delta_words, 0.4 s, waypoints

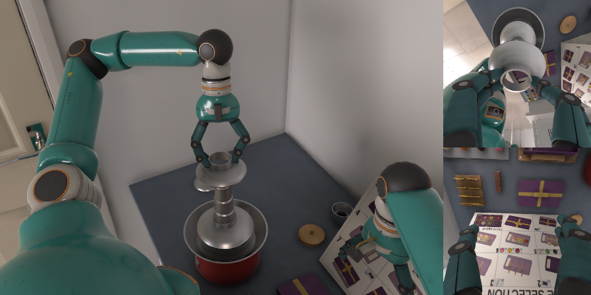R 250 678 456, 0 100 0, -50 0 87, 126, tips 0 -75 146, 12 74 147, -12 74 147. L -30 575 695, 0 97 -24, 100 0 3, 43, tips 0 30 145, 12 -30 146, -12 -30 146. Base. Camera 924, -3 62 79, 100 5 0

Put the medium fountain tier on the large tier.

R right 0 L right 2 down 80 near 1 tipaway 2 tipleft 1 close 15t500480494i500516496m500516496 B500500500
